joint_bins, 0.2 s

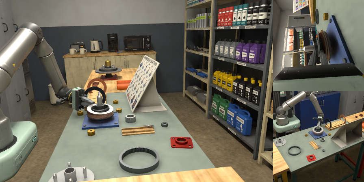R joints -76 52 -3 104 -64 88 68, 356 339 898, 76 -63 -16, -12 11 -99, 13. Torso joints 497. Base. Camera 474 -727 1247, 10 96 -26, 99 -11 -3

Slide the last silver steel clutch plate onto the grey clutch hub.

128 128 128 128 128 128 128 41 128 128 128 128
